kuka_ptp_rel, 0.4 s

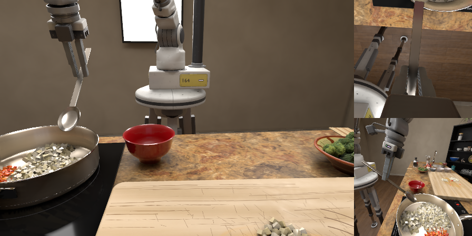R joints 22 36 -13 86 -2 75 -31, 409 -278 1122, -32 1 -95, -4 -100 0, 15. Torso joints 412. Camera 1058 -66 1206, -94 9 -33, 9 100 1

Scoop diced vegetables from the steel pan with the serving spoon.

PTP_REL {A1 1.10, A2 1.24, A3 0.08, A4 -2.04, A5 -0.46, A6 0.75, A7 -2.16}
GRIP(0.0)
